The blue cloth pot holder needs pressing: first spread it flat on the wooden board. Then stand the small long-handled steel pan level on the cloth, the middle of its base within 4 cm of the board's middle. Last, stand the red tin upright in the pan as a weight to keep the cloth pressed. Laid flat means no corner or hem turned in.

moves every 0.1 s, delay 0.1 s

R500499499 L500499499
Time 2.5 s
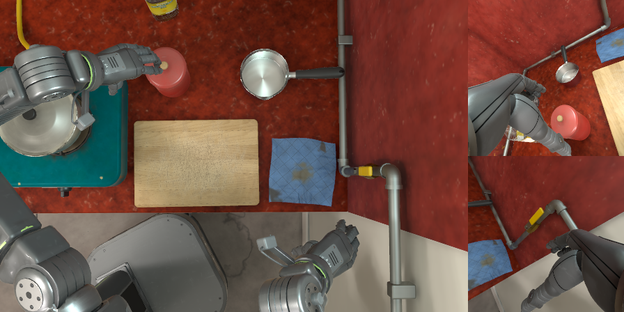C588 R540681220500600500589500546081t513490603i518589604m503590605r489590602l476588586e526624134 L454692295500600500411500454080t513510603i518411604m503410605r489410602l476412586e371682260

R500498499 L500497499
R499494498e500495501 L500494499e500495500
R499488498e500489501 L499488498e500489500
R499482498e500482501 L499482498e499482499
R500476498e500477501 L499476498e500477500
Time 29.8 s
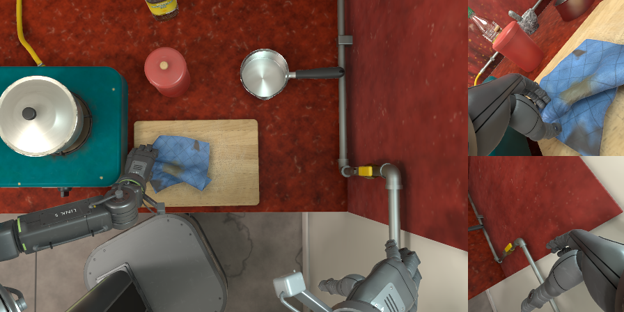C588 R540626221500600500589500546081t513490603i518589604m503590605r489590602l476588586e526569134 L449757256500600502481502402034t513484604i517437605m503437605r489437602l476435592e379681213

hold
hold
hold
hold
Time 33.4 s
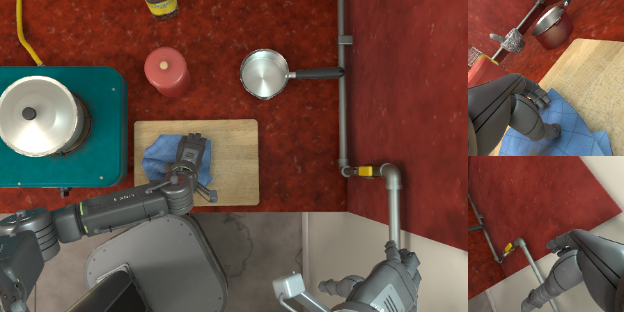C588 R540626220500600500589500546081t513490603i518589604m503590605r489590602l476588586e526569134 L481758265500600502484502401035t512485604i517437605m503438605r489437602l476435592e408692219

L519501524501483500500
L516501521501485500500
L512501517500487500500t502498500m500499500
L508501510t503497500
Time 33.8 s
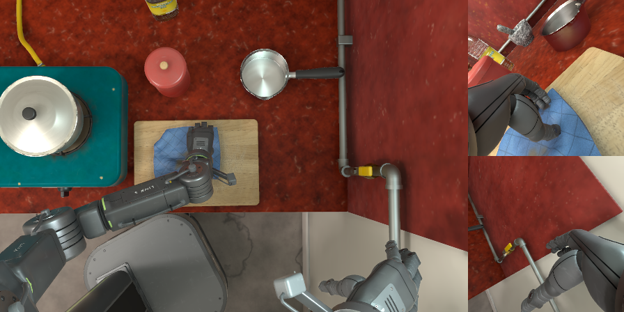C588 R540626220500600500589500546081t513490603i518589604m503590605r489590602l476588586e526569134 L486758272500600502500502400035t511485604i517437605m503438605r489437602l476435592e419694220

hold
Lm500499500
Lt503497501i501500501
hold
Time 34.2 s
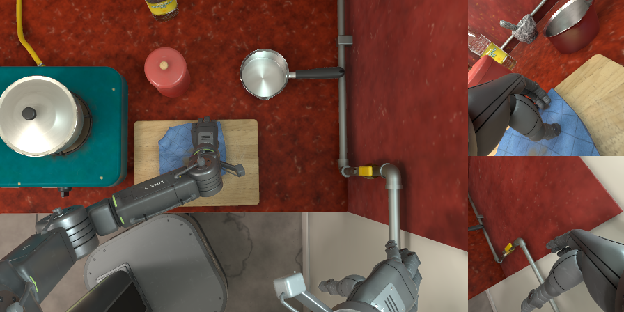C588 R540626220500600500589500546081t513490603i518589604m503590605r489590602l476588586e526569134 L488758273500600502505502400034t512484604i517437605m503437605r489437602l476435592e421694220

Lt503498501
L499501503501499500500m500499501
L498502508t504498500m500500501e502498507
L496502514501498500500e503498510
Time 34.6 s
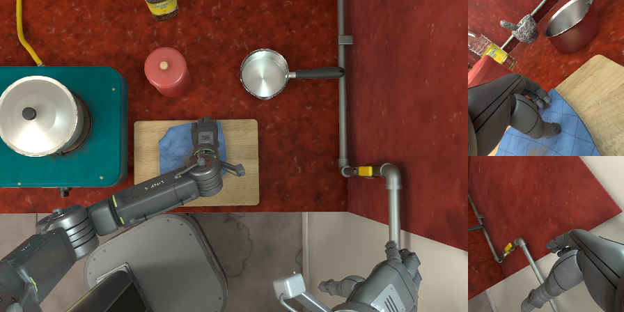C588 R540626220500600500589500546081t513490603i518589604m503590605r489590602l476588586e526569134 L488758274500600502505502400034t512484605i518438606m503437605r489437602l476435592e421693221

L495502519501497500500t503497499
L494502521500496500500i499500499m500499500
L494502520500496500500
L495501516t500497499
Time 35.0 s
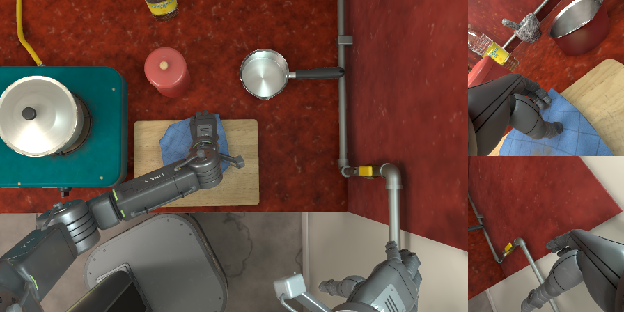C588 R540626220500600500589500546081t513490603i518589604m503590605r489590602l476588586e526569134 L487758280500600502509502400034t515484605i517438605m503438605r489437602l476435592e423693224

Lt499497499
Lt498497500
hold
Lt498499500
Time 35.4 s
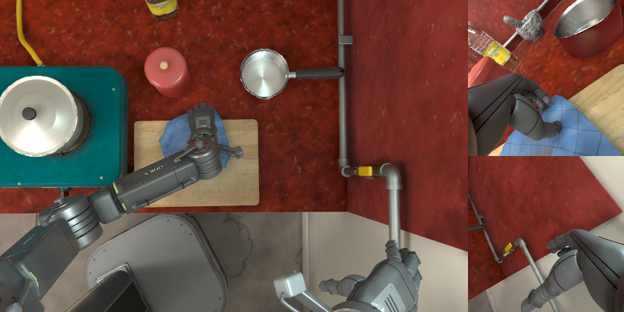C588 R540626220500600500589500546081t513490603i518589604m503590605r489590602l476588586e526569134 L486758283500600502510502401033t515483604i517438605m503437606r489437602l476435592e423692225

L498501500t498499500
L498501501t497499500
L494501504t497500500
L489501507
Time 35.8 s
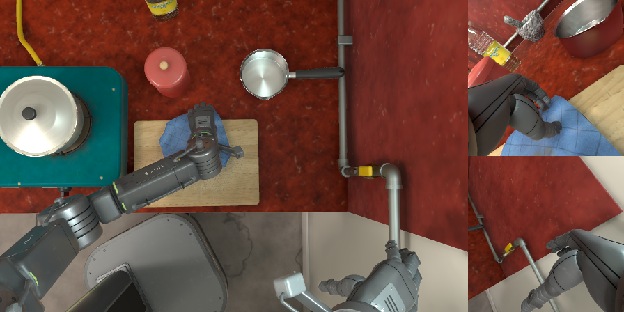C588 R540626220500600500589500546081t513490603i518589604m503590605r489590602l476588586e526569134 L486758283500600502510502401033t513483604i517438605m503437606r489437602l476435592e423692226

L485501510
L484501510t498500500
L488501508
hold
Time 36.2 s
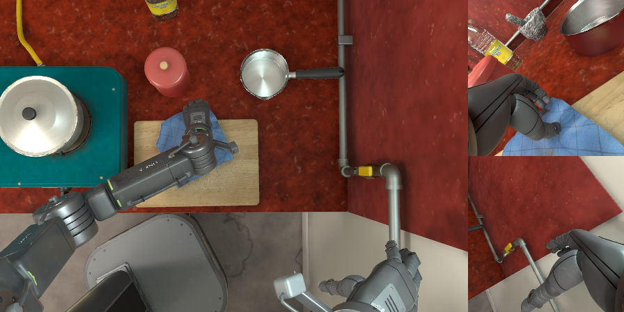C588 R540626220500600500589500546081t513490603i518589604m503590605r489590602l476588586e526569134 L482758286500600502510502401034t513484604i517438605m503437606r489437602l476435592e420692227

hold
hold
hold
L498494497t498506500i500494500m500494499r500494500l500494500
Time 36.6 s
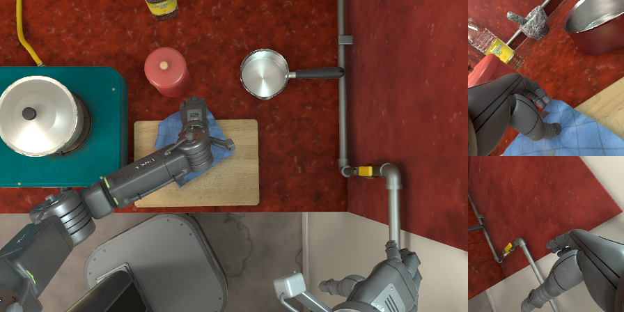C588 R540626220500600500589500546081t513490603i518589604m503590605r489590602l476588586e526569134 L481758287500600502510502401034t512484604i517438605m503437606r489437602l476435592e420692227

L499488494501501501500t498513500i500488500m500489499r500488500l501491500
L501482490501506500500t499522499i500484500m500484500r500486500l501488499
L502480486501512500500t501519499i500482500m500483500r500486500l500487497
L502483482500518500500t502515498i500485499m500484500r500484500l500489496
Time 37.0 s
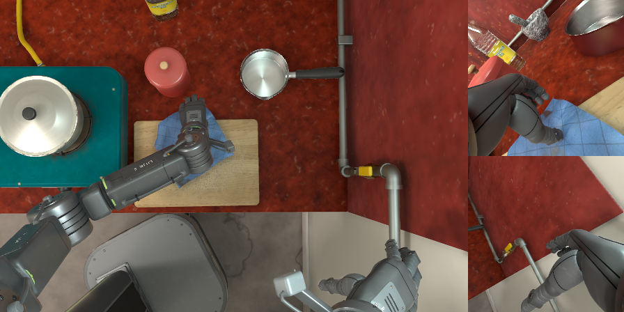C588 R540626221500600500589500546081t513490603i518589604m503590605r489590602l476588586e526569134 L481754285500600503505503400070t511503604i517421605m503421605r489422602l477422590e416692226

L502487479500521500500t502508499l499490495e474495505
L502492477500523500500i500496499l500494497
L502495475500523500500t500501500l500497498
L501497475500523500500l500499499
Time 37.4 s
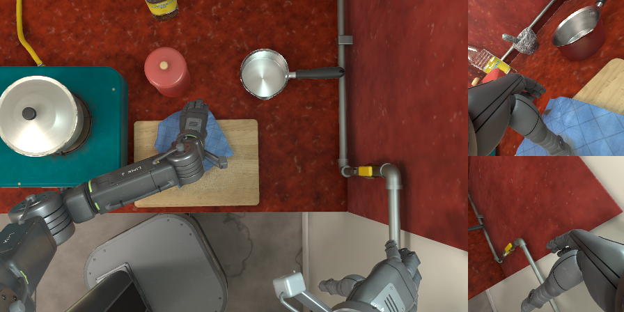C588 R540626221500600500589500546081t513490603i518589604m503590605r489590602l476588586e526569134 L482750278500600503480503402080t513511603i517411604m503411605r489410602l477413586e407690228

L501498476500523500500
L501499476499524500500
L501499476499524500500
L502499475499523500500
